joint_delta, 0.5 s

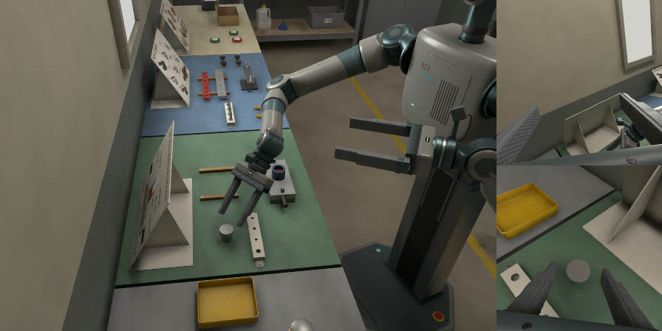R joints 57 32 -75 97 -148 57 47, 751 -93 937, 63 26 -73, 38 -92 0, 70. L joints 39 53 -11 134 -107 48 10, 585 187 1362, 66 -74 -7, -75 -66 -5, 128. Torso joints 824. Base. Camera 1071 744 1829, -33 -72 -61, -91 41 0

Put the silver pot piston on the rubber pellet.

R493488499474492483495500 L500500500499501500499500 B500500500
